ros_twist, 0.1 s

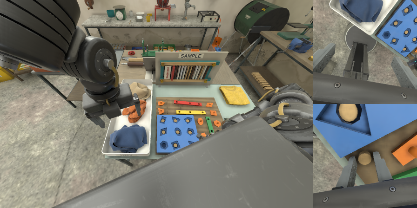R 151 -400 29, 0 0 -100, 79 -61 0, 33. L 316 19 480, 0 0 -100, 0 -100 0, 110. Camera 118 -28 788, 54 -22 -81, -38 -93 0

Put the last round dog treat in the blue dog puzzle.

right_twist: {linear: {x: 0.003, y: -0.002, z: -0.004}, angular: {x: 0.00, y: 0.00, z: 0.00}}
right_gripper: {position: 0.023}
left_twist: {linear: {x: 0.000, y: 0.000, z: 0.000}, angular: {x: 0.00, y: 0.00, z: 0.00}}
left_gripper: {position: 0.110}
